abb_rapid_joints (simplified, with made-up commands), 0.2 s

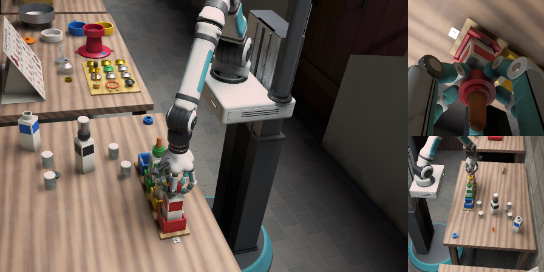R joints -50 33 111 0 36 163, 374 381 177, 0 0 -100, -39 -92 0, 43, tips 0 -26 146, 26 -7 147, 18 26 146, -18 26 147, -27 -8 146. Torso joints 771. Base. Camera 737 1358 1093, -34 -75 -56, -94 34 11
MoveAbsJ [-50.5,32.6,111.5,-0.2,36.0,163.5], v10, fine, tool0;
g_MoveTo 43.1;
Set_thumb [0.0,-25.7,146.1];
Set_index [26.4,-7.0,146.8];
Set_middle [17.5,25.8,146.1];
Set_ring [-18.4,26.0,147.0];
Set_little [-27.3,-8.2,146.2];
Set_torso [770.8];
Set_base [0.0,0.0,0.0];

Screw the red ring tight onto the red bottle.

MoveAbsJ [-50.5,32.5,111.7,0.0,35.6,145.9], v10, fine, tool0;
g_MoveTo 52.9;
Set_thumb [0.0,-32.3,146.1];
Set_index [32.4,-9.5,146.3];
Set_middle [21.1,29.8,146.1];
Set_ring [-21.4,30.0,146.5];
Set_little [-32.3,-10.1,146.3];
Set_base [0.0,0.1,0.0];
